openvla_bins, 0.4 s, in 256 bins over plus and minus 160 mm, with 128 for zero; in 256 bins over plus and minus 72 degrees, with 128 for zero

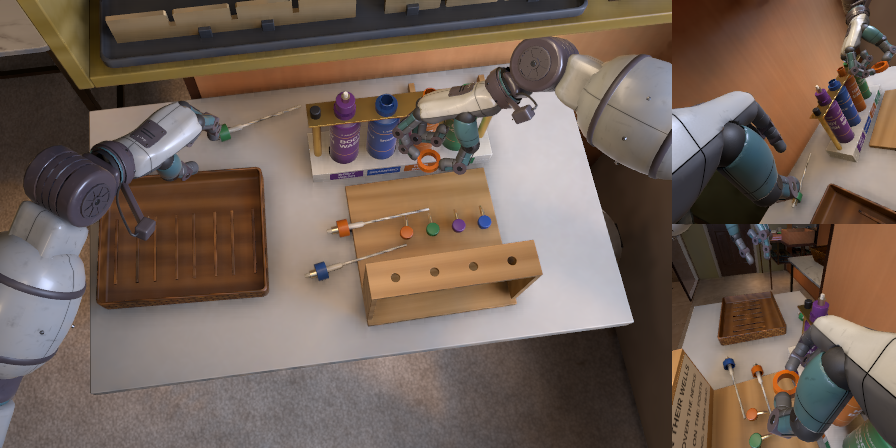R 157 -104 1109, -17 74 65, -91 -38 19, 19, tips 25 31 133, 25 85 135, 9 55 82. L -214 -117 1026, 18 8 98, -54 84 3, 24, tips 22 -27 153, 22 -89 155, 9 -55 93. Base. Camera 1195, 0 -34 -94

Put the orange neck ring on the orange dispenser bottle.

130 67 116 129 135 152 8 128 129 128 128 128 128 128 128 128 128 128 128 128 128 128 54 128 128 128 128 128 128 128 128 128 128 128 128
